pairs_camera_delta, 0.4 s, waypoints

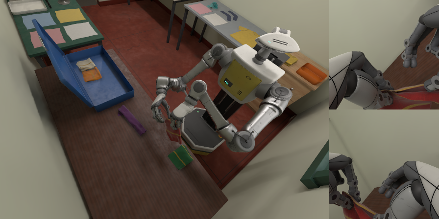R 4 51 835, 43 90 -2, -74 34 -58, 40, tips 14 22 134, 26 78 135, 7 79 135, -11 44 71. L 57 90 790, -10 80 59, 74 -34 59, 0, tips 17 -40 135, 26 -54 136, 8 -55 136, -11 -47 60. Base. Camera 1776, 14 -53 -84

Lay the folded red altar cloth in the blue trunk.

R: position x=-16 y=-23 z=+7 rotation rx=+0.1 ry=-0.3 rz=-0.6 grip=+1 thumb thumb_x=+0 thumb_y=+1 thumb_z=+0 index index_x=+1 index_y=+0 index_z=+0 middle middle_x=+0 middle_y=-1 middle_z=+0 ring ring_x=+0 ring_y=+0 ring_z=+0 | L: position x=+0 y=+0 z=+0 thumb thumb_x=+3 thumb_y=-22 thumb_z=-8 index index_x=-3 index_y=+10 index_z=-4 middle middle_x=-1 middle_y=+9 middle_z=-5 ring ring_x=+0 ring_y=+0 ring_z=+0 | base forward=+0 left=+0 turn_left=+0.0
